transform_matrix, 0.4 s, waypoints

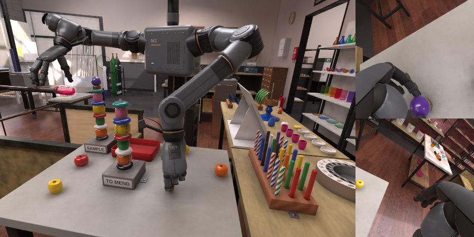R 552 -249 308, 0 0 -100, 100 0 0, 96, tips 17 -13 122, 29 106 123, 6 107 125, -18 107 121. L 572 271 45, -38 -16 -91, -76 -51 40, 18, tips 17 -23 123, 26 -69 125, 6 -45 64, -14 -43 56. Camera 1005 491 401, -86 -40 -31, -43 90 3
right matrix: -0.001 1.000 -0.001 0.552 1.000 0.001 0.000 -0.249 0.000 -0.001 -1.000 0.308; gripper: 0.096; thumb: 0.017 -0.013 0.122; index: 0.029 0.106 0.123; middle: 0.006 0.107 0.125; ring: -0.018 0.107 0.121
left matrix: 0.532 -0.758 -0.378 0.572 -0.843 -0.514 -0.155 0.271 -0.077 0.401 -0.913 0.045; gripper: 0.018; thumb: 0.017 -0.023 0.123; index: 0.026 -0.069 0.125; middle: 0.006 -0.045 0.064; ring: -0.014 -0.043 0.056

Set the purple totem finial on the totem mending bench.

right matrix: -0.002 1.000 -0.001 0.552 1.000 0.002 0.000 -0.250 0.000 -0.001 -1.000 0.308
left matrix: 0.533 -0.758 -0.377 0.572 -0.843 -0.515 -0.156 0.271 -0.076 0.400 -0.913 0.044; gripper: 0.003; thumb: 0.019 -0.042 0.119; index: 0.024 -0.050 0.119; ring: -0.013 -0.043 0.056
